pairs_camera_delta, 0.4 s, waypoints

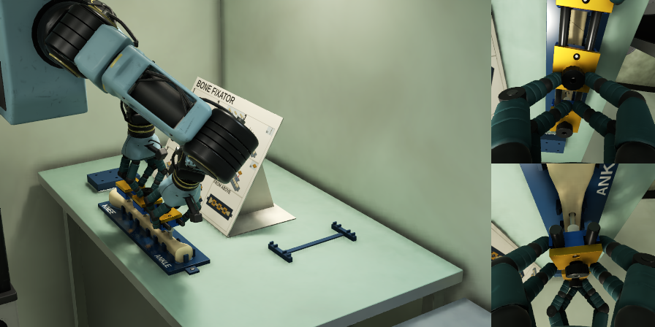R -170 110 1623, -34 57 75, -85 15 -51, 48, tips 18 -31 131, 19 33 131, -19 29 131, -19 -28 130. L -237 53 1703, -5 90 43, -77 24 -59, 20, tips 19 18 131, 19 -18 131, -19 -8 127, -19 7 127. Base. Camera 795, 0 -93 -37

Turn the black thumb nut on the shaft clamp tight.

R: position x=+0 y=+1 z=+0 rotation rx=+0.0 ry=+0.1 rz=-0.2 grip=-15 thumb thumb_x=+0 thumb_y=+3 thumb_z=-1 index index_x=+0 index_y=-10 index_z=-2 middle middle_x=+0 middle_y=+0 middle_z=+0 ring ring_x=+0 ring_y=+1 ring_z=+0 | L: position x=+19 y=-1 z=+4 rotation rx=+0.2 ry=+56.7 rz=+23.2 grip=-15 thumb thumb_x=-1 thumb_y=-6 thumb_z=-2 index index_x=+1 index_y=+9 index_z=-3 middle middle_x=+0 middle_y=-4 middle_z=+2 ring ring_x=+0 ring_y=+3 ring_z=+2 | base forward=+0 left=+0 turn_left=+0.0
